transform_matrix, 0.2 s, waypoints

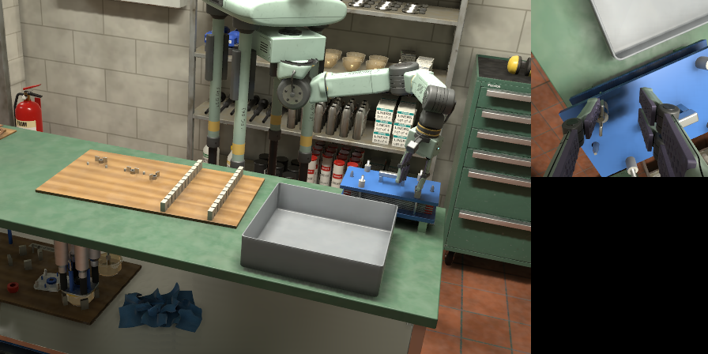R 762 86 156, -13 -5 -99, -90 -40 14, 45. Base. Camera 1988 -1042 870, -80 43 -42, 45 89 7
matrix: 0.408 -0.904 -0.127 0.762 -0.913 -0.405 -0.051 0.086 -0.005 0.137 -0.991 0.156; gripper: 0.045
base: 0.000 0.000 0.000

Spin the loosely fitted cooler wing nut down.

matrix: 0.408 -0.905 -0.119 0.756 -0.913 -0.405 -0.051 0.082 -0.002 0.129 -0.992 0.166
